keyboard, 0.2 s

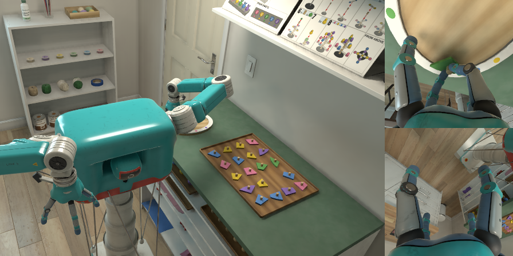R -278 772 650, 0 100 0, 87 0 49, 126, tips 0 -73 123, 72 0 123, 0 72 123, -72 0 123. L -19 1042 1572, 0 100 1, 99 0 14, 6, tips 0 9 122, 75 0 122, 0 -10 122, -83 0 119. Base. Camera 1094, 5 57 82, 100 -9 0

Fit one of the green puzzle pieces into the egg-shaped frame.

L> a1 f6 w1 e1 x6
